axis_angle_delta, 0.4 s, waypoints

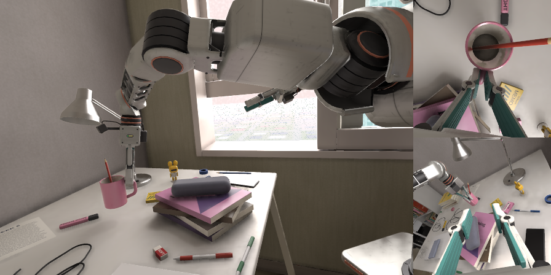R 520 300 330, 18 93 -32, 85 -31 -43, 40. L 469 779 135, 0 17 -99, 100 1 0, 10. Camera -301 705 379, 95 -25 -18, -27 -96 -9

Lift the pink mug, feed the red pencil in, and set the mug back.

right position: 0.0 0.0 0.0; rotation: 0.59 0.34 0.73 0.1
left position: 0.1 0.2 -4.7; rotation: 0.11 -0.05 0.99 4.2; gripper: 0.0
